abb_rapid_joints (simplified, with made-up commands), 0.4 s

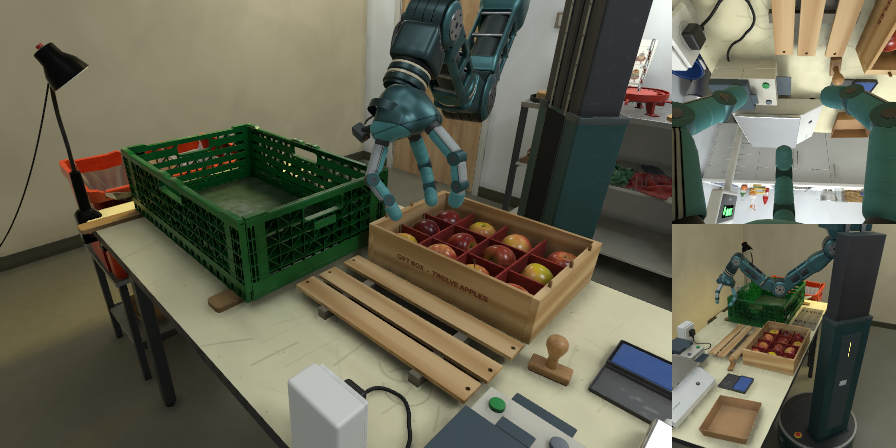R joints -62 43 86 -8 -93 -128, 308 525 290, -28 32 -90, -93 -31 18, 75, tips 0 -46 153, 39 23 152, -40 23 153. Torso joints 712. Base. Camera 396 1075 532, 6 -89 -45, -100 -7 0
MoveAbsJ [-62.1,42.5,85.5,-7.5,-92.7,-128.4], v10, fine, tool0;
g_MoveTo 74.9;
Set_thumb [0.0,-45.8,152.8];
Set_index [39.2,22.7,152.3];
Set_middle [-39.9,23.1,152.6];
Set_torso [712.1];
Set_base [0.0,0.0,0.0];

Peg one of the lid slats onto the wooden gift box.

MoveAbsJ [-62.0,42.4,85.8,-7.5,-92.8,-128.5], v150, fine, tool0;
g_MoveTo 75.1;
Set_index [39.0,23.1,152.3];
Set_middle [-40.2,22.9,151.8];
Set_base [17.7,1.0,6.8];
